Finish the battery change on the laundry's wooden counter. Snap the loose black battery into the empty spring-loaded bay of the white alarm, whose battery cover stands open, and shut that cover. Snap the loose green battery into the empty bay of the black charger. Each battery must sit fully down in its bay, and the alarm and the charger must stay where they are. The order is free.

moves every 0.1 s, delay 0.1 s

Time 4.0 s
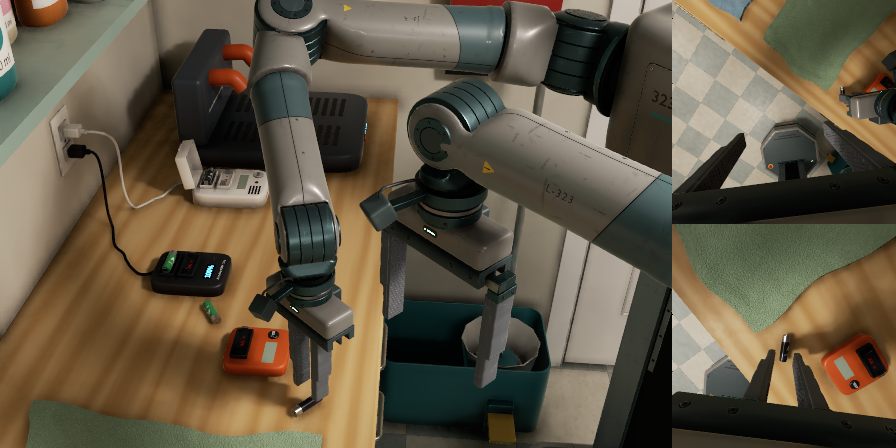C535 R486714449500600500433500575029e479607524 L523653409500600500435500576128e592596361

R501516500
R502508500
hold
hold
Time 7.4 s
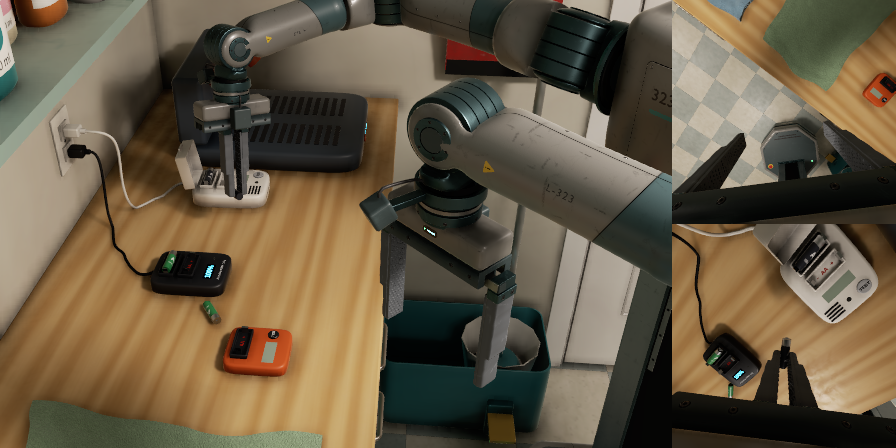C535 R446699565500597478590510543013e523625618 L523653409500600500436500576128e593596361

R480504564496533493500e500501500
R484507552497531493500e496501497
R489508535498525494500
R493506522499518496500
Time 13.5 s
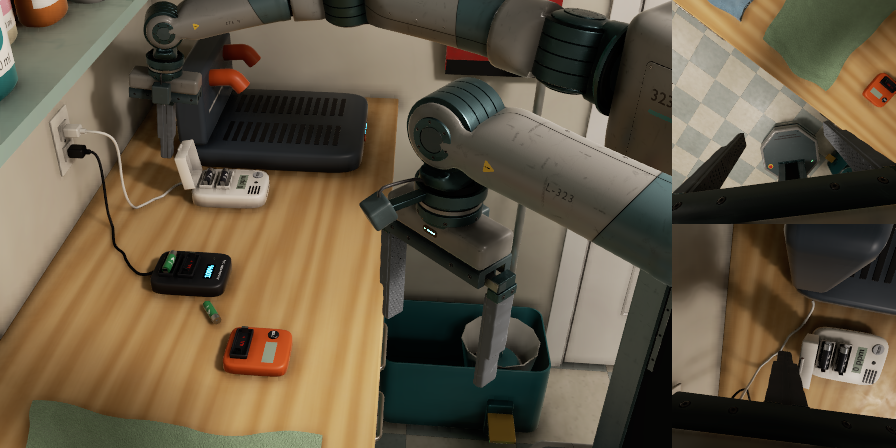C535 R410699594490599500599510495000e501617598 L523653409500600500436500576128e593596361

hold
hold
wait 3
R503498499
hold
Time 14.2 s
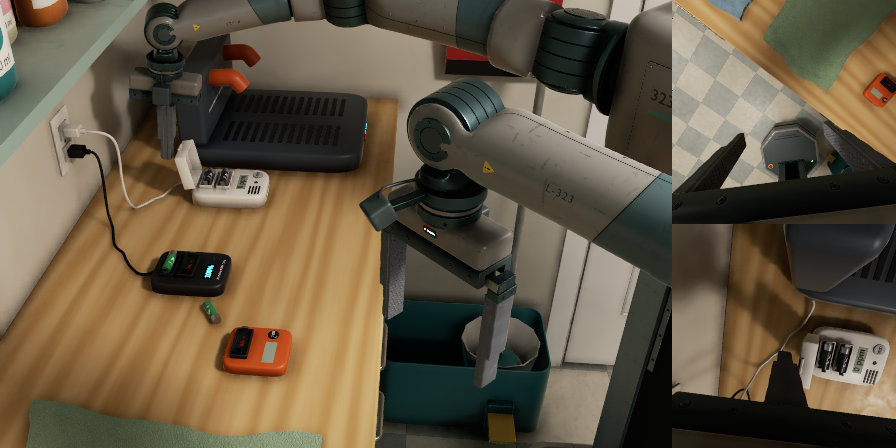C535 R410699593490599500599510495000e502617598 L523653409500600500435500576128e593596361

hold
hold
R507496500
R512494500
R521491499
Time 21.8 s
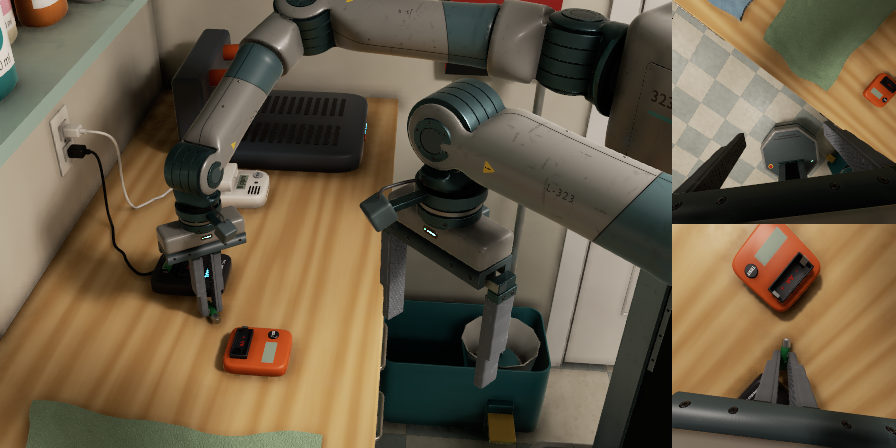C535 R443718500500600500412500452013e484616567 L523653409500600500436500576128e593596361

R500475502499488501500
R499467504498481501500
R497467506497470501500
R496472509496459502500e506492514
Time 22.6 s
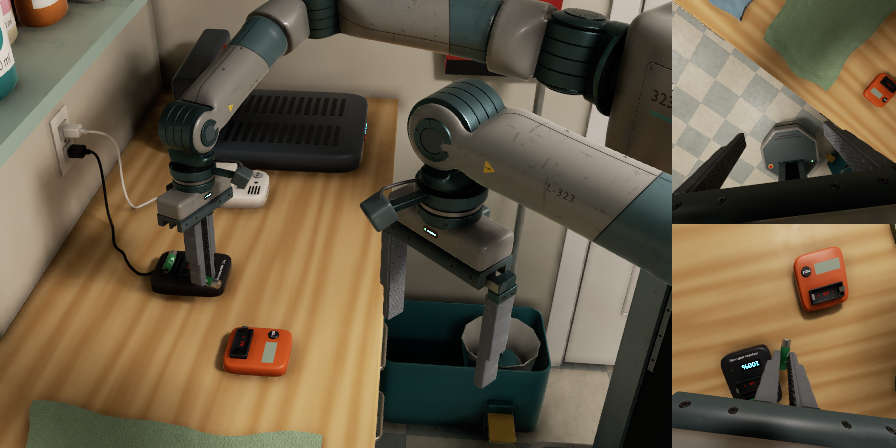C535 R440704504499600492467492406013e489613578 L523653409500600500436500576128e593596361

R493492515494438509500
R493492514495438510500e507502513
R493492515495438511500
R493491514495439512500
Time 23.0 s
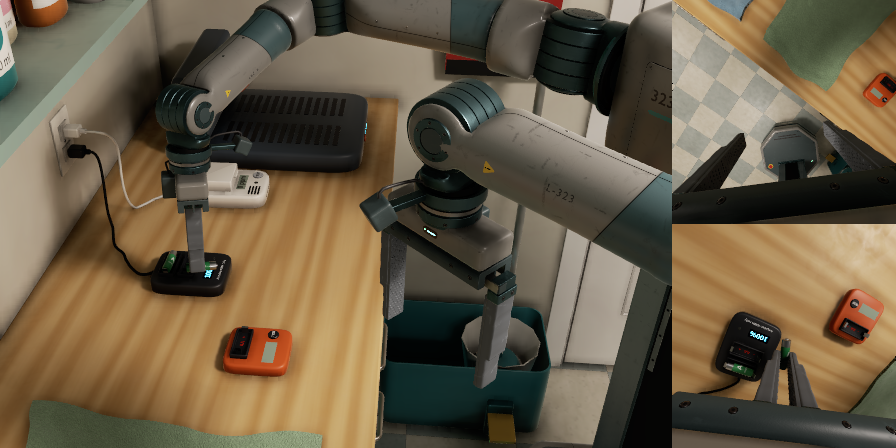C535 R437702509498599484538486409013e492614584 L523653409500600500436500576128e593596361

R492493515495441513500
R492496516495443513500
R491502518496449512500
R491506518496457511500
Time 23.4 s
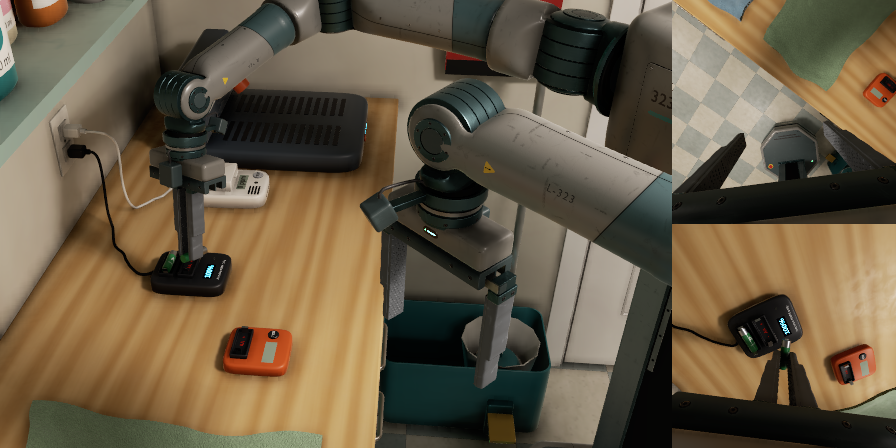C535 R433701515498597476592492461013e495616589 L523653409500600500436500576128e593596361

R492509516497469509500
R494507512498479507500
R498504507
R500501503500495502500
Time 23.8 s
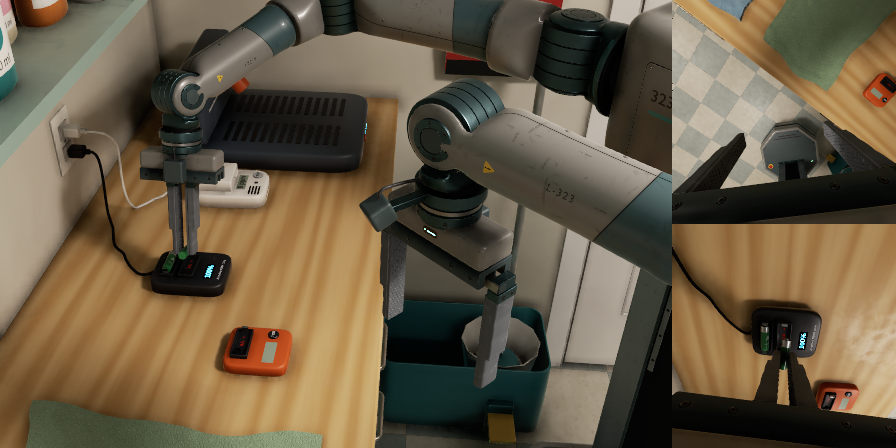C535 R431703519498596472599499488013e496618591 L523653409500600500436500576128e593596361

hold
hold
hold
R501502501500499500500
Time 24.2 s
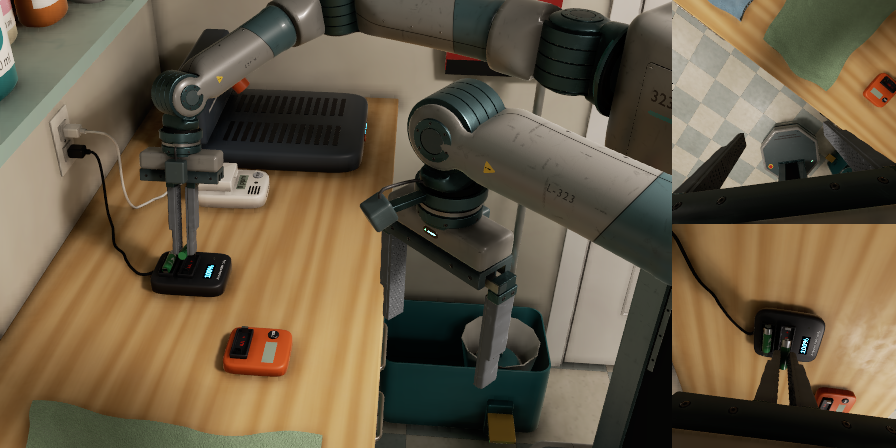C535 R430704520497596472600500491013e496618591 L523653409500600500436500576128e593596361

R502505502
R502508502e495499495
R502509501
R502507500
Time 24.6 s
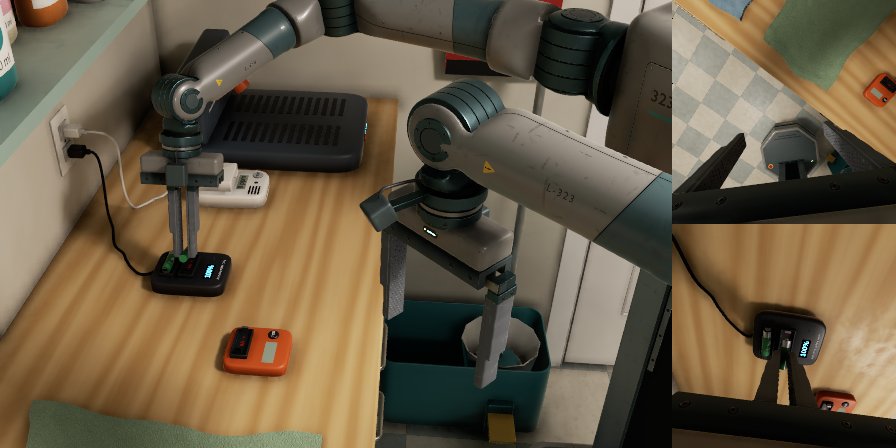C535 R430707520498596472600500492013e496618591 L523653409500600500436500576128e593596361

R502506501
R502504502501500500500
R502502503
R502500503503500500500
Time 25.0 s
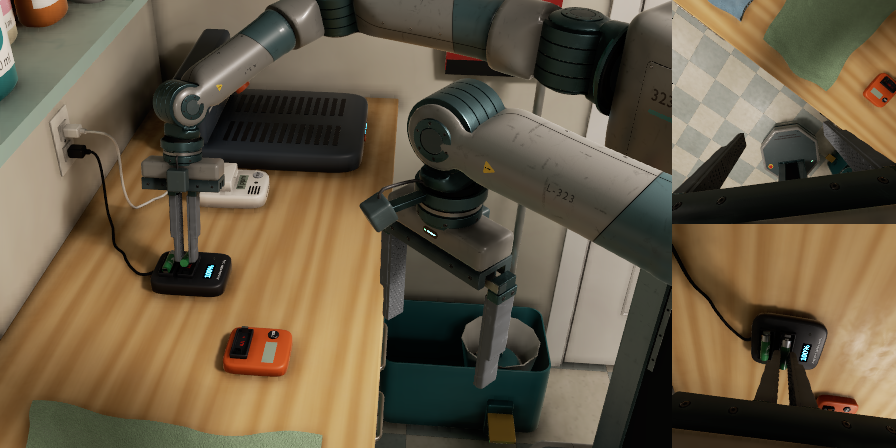C535 R430709521498596473600500492013e496618590 L523653409500600500436500576128e593596361

R502500502505500500500
R502501501508500500500
R501503500510500499500
R501505500511500499500
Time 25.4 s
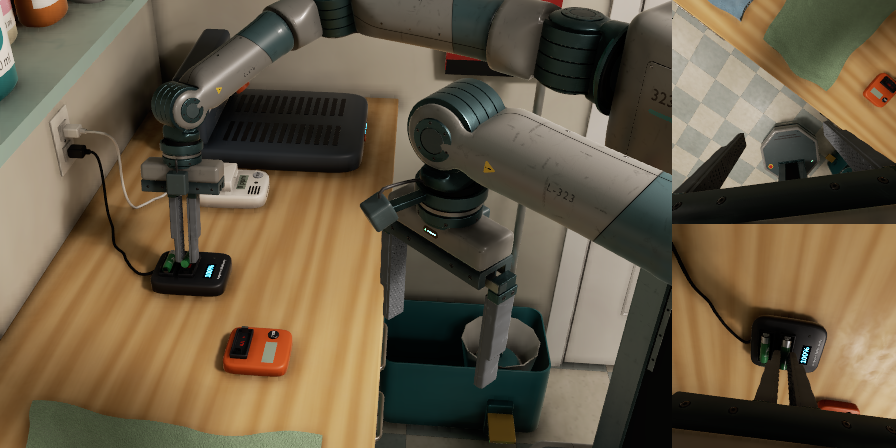C535 R431710521498598480600500492013e494618588 L523653409500600500435500576128e593596361

R501506500512500499500
R501507500511500499500
R501508500511500499500
R501508500509500499500
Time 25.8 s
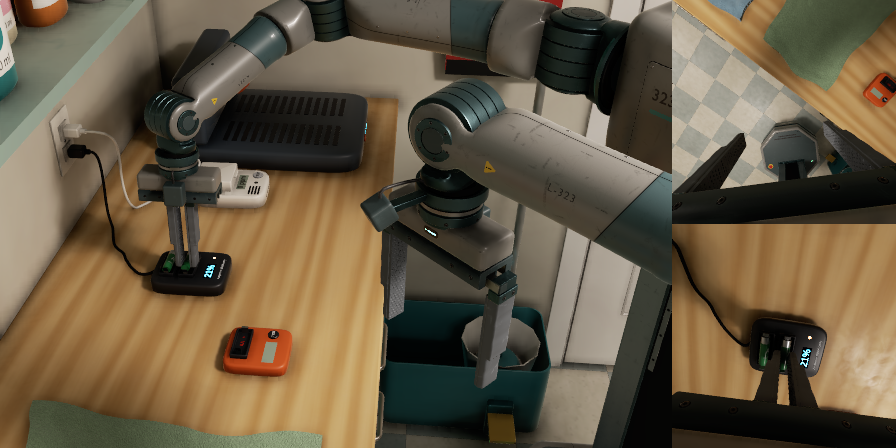C535 R430711521500600493600500492013e490617581 L523653409500600500436500576128e593596361

R501508500507500500500
R502508500
hold
hold
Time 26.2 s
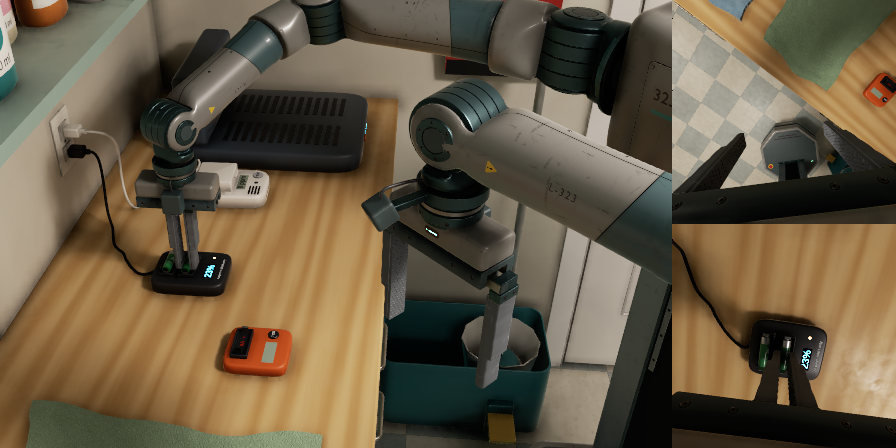C535 R430712521499600499600501492013e489617578 L523653409500600500436500576128e593596361

hold
hold
R502503500
R502499500
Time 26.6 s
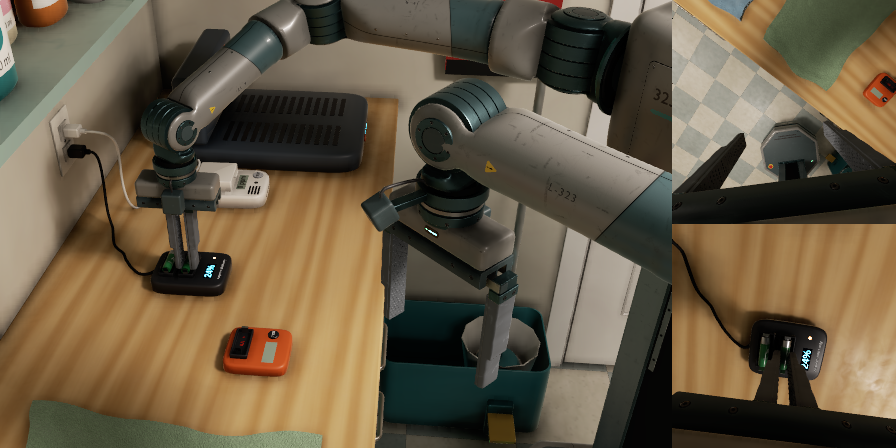C535 R430712521499600499600501492013e489617578 L523653409500600500436500576128e593596361

R502498500
R502498500500500500510
R502498500501500500509
hold
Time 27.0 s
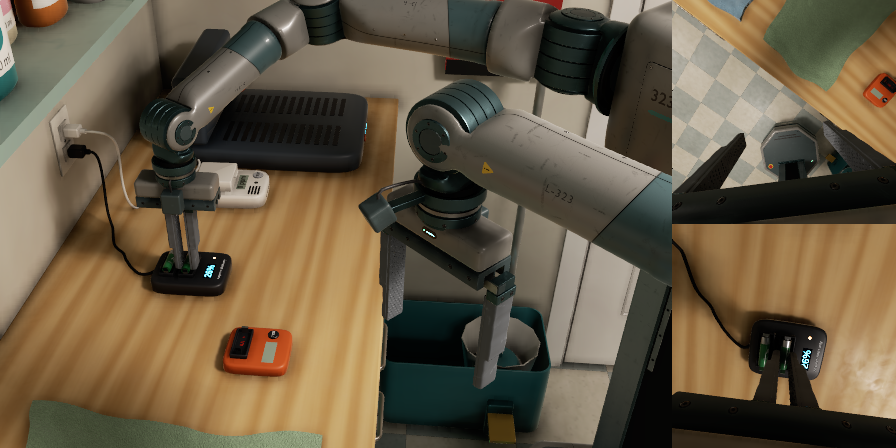C535 R430712521500600500600500492022e489617578 L523654409500600500435500576128e593596361

hold
R501497500
R501492500
R502485500
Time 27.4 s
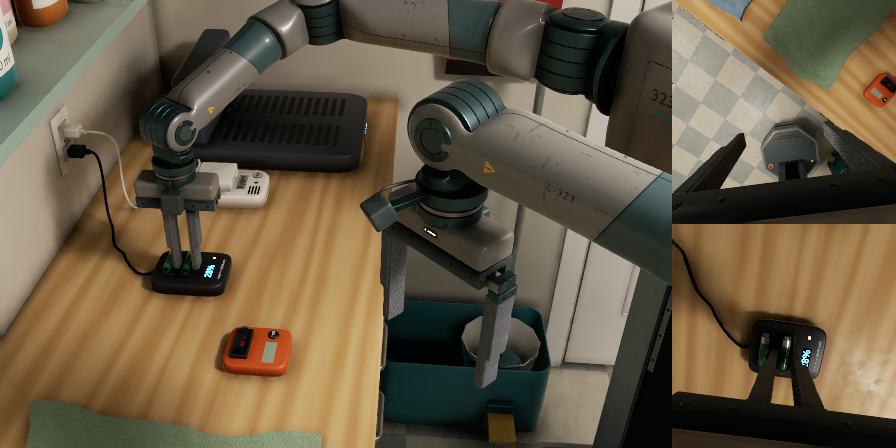C535 R430711521500600500600500492022e489617578 L523653409500600500436500576128e593596361

R508474499
R517465499
R532460496
R546460495500500500538
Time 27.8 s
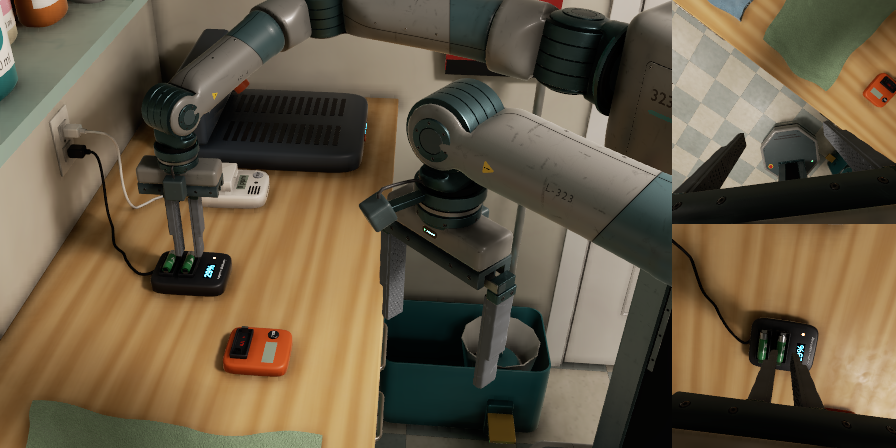C535 R437700520499600500600501492024e491614583 L523653409500600500436500576128e593596361

R556464494
R559467494
R550474495
R538481496
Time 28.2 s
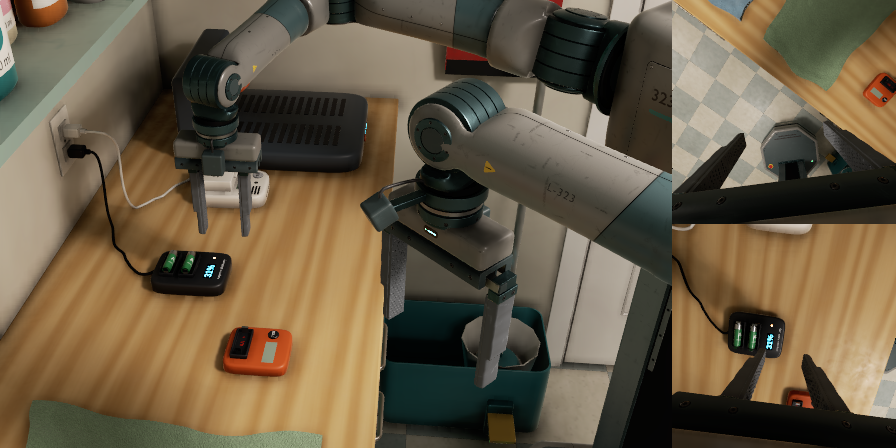C535 R453690519499600500600501492060e497613592 L523653409500600500435500576128e593596361

R522489498
R511495499
hold
hold
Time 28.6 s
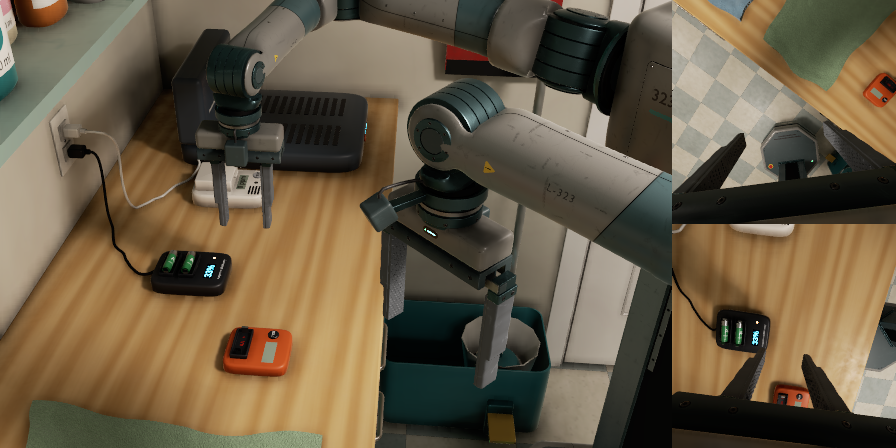C535 R458688519500600500600500492060e498613593 L523653409500600500436500576128e593596361

hold
hold
hold
hold
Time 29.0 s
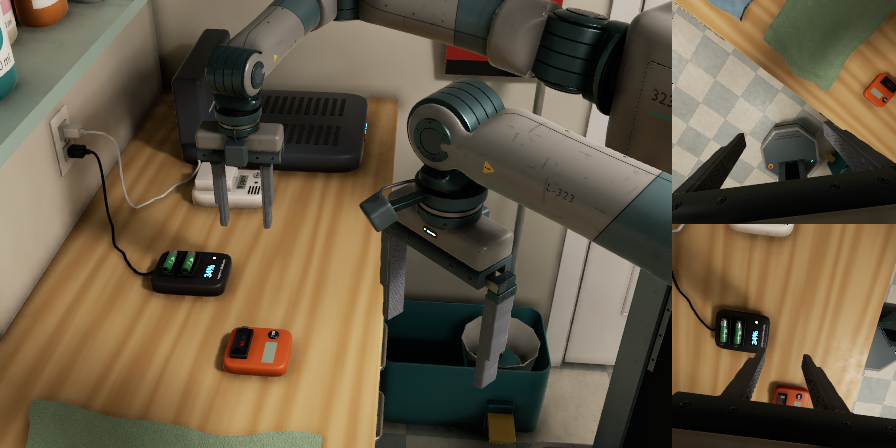C535 R458688519500600500600500492060e498613593 L523653409500600500436500576128e593596361

hold
hold
hold
hold
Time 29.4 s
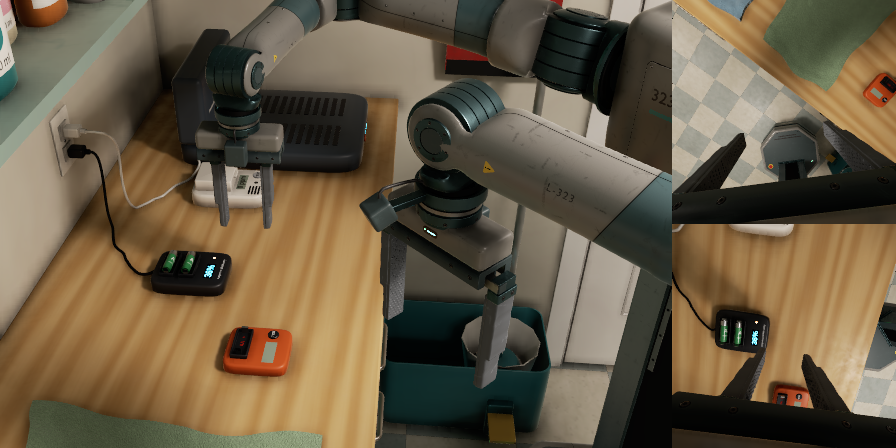C535 R458688518500600500600500492060e498613593 L523653409500600500436500576128e593596361

hold
hold
hold
hold
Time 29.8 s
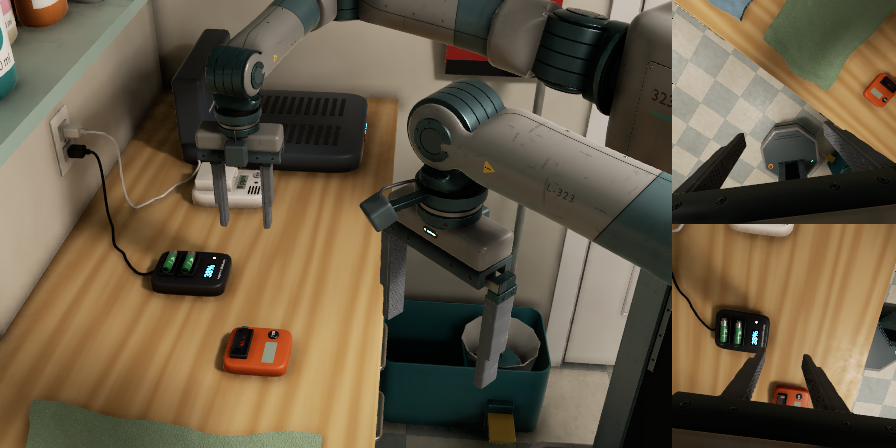C535 R458688518500600500600500492060e498613593 L523653409500600500436500576128e593596361

hold
hold
hold
hold
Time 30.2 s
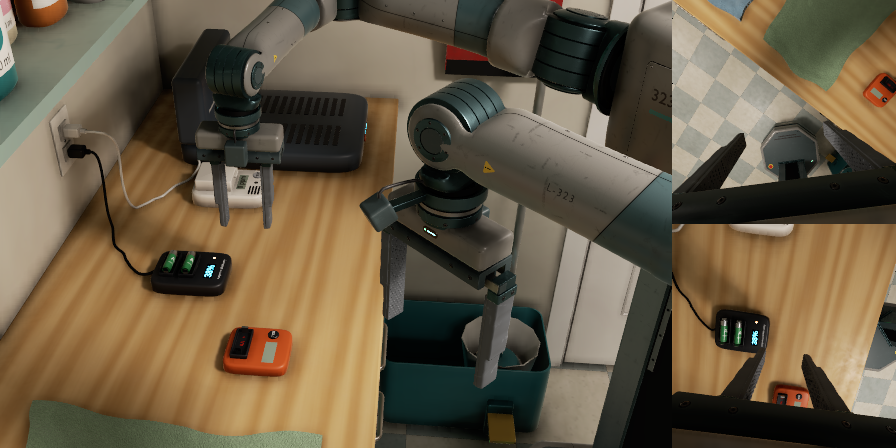C535 R458688518500600500600500492060e498613593 L523653409500600500436500576128e593596361

done
